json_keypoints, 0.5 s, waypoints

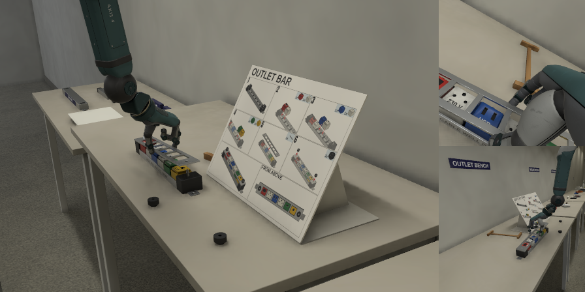R 510 -309 913, 25 15 -96, 52 -85 0, 31, tips 15 14 124, 14 77 125, 6 45 63. Base. Camera -746 -593 1343, 94 10 -32, 9 -99 -6
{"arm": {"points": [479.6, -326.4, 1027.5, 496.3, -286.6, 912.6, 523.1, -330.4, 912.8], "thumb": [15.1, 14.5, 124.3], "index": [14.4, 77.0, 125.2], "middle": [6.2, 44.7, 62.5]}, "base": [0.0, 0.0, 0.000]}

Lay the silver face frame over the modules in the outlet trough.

{"arm": {"points": [479.8, -326.6, 1022.4, 500.5, -293.1, 907.6, 519.6, -324.1, 907.8], "thumb": [17.2, 41.5, 118.3], "index": [18.0, 49.9, 118.2], "middle": [6.2, 44.7, 62.4]}, "base": [0.1, 0.0, -0.001]}
